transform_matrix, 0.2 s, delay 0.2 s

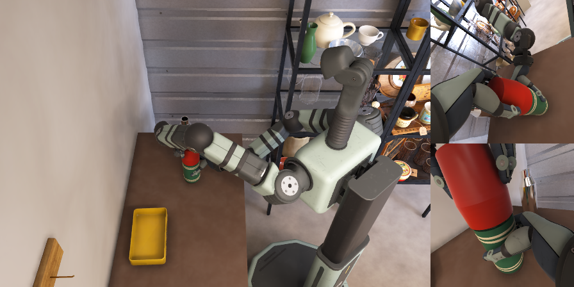R 524 245 74, 30 86 -41, 94 -33 0, 64, tips 13 0 105, 18 79 107, 4 75 106, -10 76 103. L 517 241 180, 0 0 -100, 7 100 0, 62, tips 13 -3 105, 18 -77 106, 3 -78 106, -11 -73 102. Base. Camera -346 823 1425, 51 -42 -76, -64 -77 0
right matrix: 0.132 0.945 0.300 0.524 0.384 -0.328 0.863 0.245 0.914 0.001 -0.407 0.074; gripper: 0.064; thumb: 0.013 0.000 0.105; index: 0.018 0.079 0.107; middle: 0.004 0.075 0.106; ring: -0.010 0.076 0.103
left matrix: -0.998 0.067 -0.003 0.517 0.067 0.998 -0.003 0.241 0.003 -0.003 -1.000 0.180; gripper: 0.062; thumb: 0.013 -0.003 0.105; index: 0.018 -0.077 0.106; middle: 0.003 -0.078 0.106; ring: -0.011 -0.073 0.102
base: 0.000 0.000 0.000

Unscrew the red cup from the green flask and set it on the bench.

right matrix: 0.130 0.945 0.301 0.524 0.387 -0.328 0.862 0.246 0.913 0.004 -0.409 0.073; gripper: 0.049; thumb: 0.012 0.048 0.098; index: 0.018 0.056 0.108; middle: 0.003 0.056 0.102; ring: -0.010 0.065 0.103
left matrix: -0.696 -0.718 -0.002 0.519 -0.718 0.696 0.001 0.237 0.001 0.002 -1.000 0.181; gripper: 0.047; thumb: 0.014 -0.026 0.104; index: 0.017 -0.064 0.106; middle: 0.003 -0.072 0.105; ring: -0.011 -0.071 0.102
